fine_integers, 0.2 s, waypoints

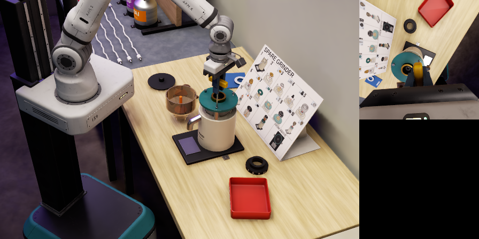R 512 209 299, 0 0 -100, -12 -99 0, 16. Base. Camera 1201 -1017 1343, -43 63 -64, 82 57 0
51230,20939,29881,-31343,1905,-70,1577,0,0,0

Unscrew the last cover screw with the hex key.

51269,21079,29759,-30862,-5730,-59,0,-2,0,5
